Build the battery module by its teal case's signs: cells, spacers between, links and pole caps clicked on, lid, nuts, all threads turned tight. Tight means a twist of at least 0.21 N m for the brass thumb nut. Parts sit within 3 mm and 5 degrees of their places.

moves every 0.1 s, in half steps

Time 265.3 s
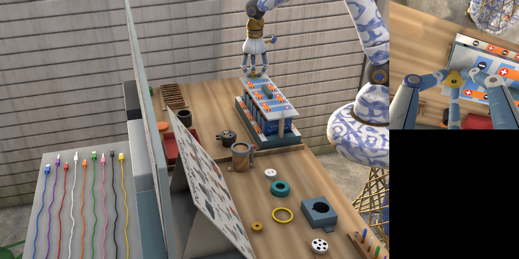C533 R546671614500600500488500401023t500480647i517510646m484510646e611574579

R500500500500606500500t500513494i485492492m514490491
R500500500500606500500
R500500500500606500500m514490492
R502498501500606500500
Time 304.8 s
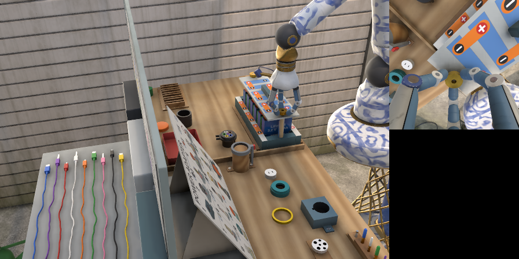C533 R561670540500600500586500551026t500480646i518510646m480510646e628566554

R501502498500458500500t500498500m498502500
R500500500500438500500t500495500i504503500m496503500
R502500501500416500500t500494500i504503500m496503500
R502500501500402500500m498502500
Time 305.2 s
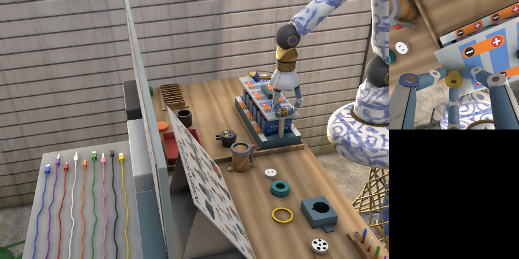C533 R561671540500600500557500582034t500475646i521512646m477512646e628566554

R500500500500392500500
R500500500500390500500
R499500502500390500500
R500498500500390500500
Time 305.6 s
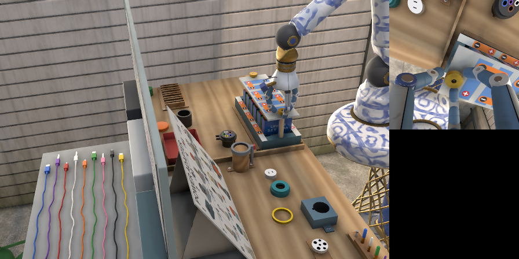C533 R561671540500600500482500598038t500472646i523513646m477513646e628566555

R500498500500390500500
R500500500500392500500
R500500500500390500500
R500500500500390500500
